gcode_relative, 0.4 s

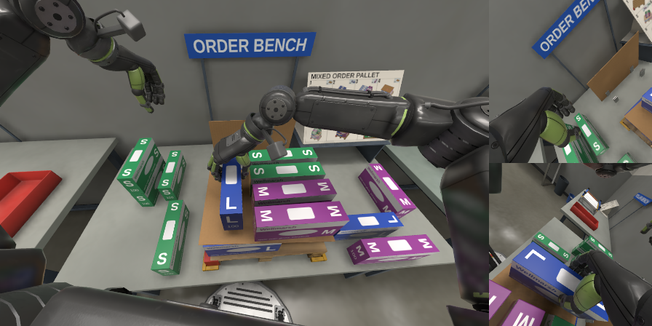R 374 86 303, 1 -1 -100, -20 98 -1, 46, tips 16 16 124, 21 77 125, 4 78 125, -12 78 122, -27 77 109. L 472 303 448, 0 0 -100, -100 1 0, 30, tips 15 -24 124, 21 -69 125, 4 -69 126, -13 -70 122, -27 -72 109. Base. Camera 103 13 655, 67 9 -73, 14 -99 0

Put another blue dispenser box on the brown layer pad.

T1 G91 G1 X0.3 Y0.1 Z-7.4 A0.0 B0.0 C0.0 S31.8
T2 G91 G1 X0.0 Y0.0 Z0.0 A0.0 B0.0 C0.0 S29.8
